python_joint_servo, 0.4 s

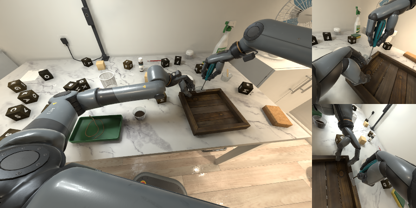R joints 90 71 -77 97 118 -58 -24, 614 -142 132, 0 -2 -100, 42 91 -1, 1, tips 25 36 122, 25 62 126, 6 45 118, -14 43 56. L joints 52 49 -57 116 50 -40 83, 560 -73 65, -14 -71 -69, -98 22 -3, 34, tips 17 -22 124, 26 -72 125, 6 -72 124, -15 -73 121. Torso joints 440. Base. Head 13 50. Camera 122 17 441, 63 14 -76, 22 -98 0
right.servo_j([1.580, 1.233, -1.339, 1.684, 2.065, -1.012, -0.425])
right.gripper.move(0.001)
right.move_thumb(0.025, 0.036, 0.122)
right.move_index(0.025, 0.062, 0.126)
right.move_middle(0.006, 0.045, 0.118)
right.move_ring(-0.014, 0.043, 0.056)
left.servo_j([0.909, 0.860, -0.998, 2.025, 0.877, -0.703, 1.448])
left.gripper.move(0.034)
left.move_thumb(0.017, -0.022, 0.124)
left.move_index(0.026, -0.072, 0.125)
left.move_middle(0.006, -0.072, 0.124)
left.move_ring(-0.015, -0.073, 0.121)
torso.move(0.440)
base.move(0.000, 0.000, 0.000)
head.move(0.219, 0.866)

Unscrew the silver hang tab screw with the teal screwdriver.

right.servo_j([1.524, 0.875, -1.146, 1.121, 2.246, -1.627, -1.316])
right.move_thumb(0.023, 0.051, 0.116)
right.move_index(0.023, 0.045, 0.120)
right.move_middle(0.006, 0.047, 0.120)
right.move_ring(-0.013, 0.043, 0.056)
left.servo_j([0.908, 0.852, -1.008, 2.007, 0.898, -0.702, 1.441])
left.gripper.move(0.035)
left.move_thumb(0.017, -0.021, 0.124)
left.move_ring(-0.015, -0.076, 0.123)
